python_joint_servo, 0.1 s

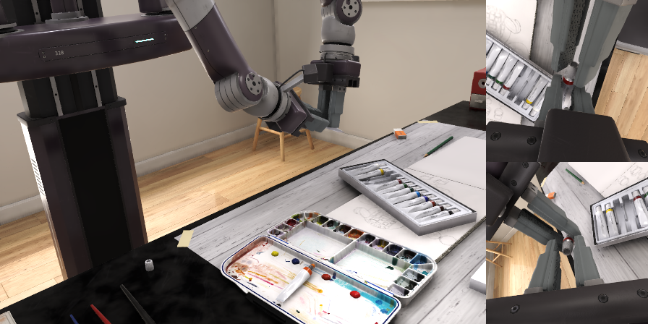R joints -41 66 30 59 116 49 57, 396 303 157, -1 89 -46, 85 -24 -47, 21. L joints 34 37 40 84 37 28 -155, 397 337 146, 9 -28 -96, -100 -5 -8, 16. Torso joints 794. Camera 960 -343 427, -72 57 -38, 64 76 -7
right.servo_j([-0.715, 1.148, 0.523, 1.034, 2.022, 0.852, 1.002])
right.gripper.move(0.021)
left.servo_j([0.585, 0.643, 0.698, 1.474, 0.646, 0.492, -2.711])
left.gripper.move(0.016)
torso.move(0.794)

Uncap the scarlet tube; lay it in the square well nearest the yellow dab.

right.servo_j([-0.712, 1.182, 0.446, 1.090, 2.023, 0.860, 1.492])
left.gripper.move(0.013)
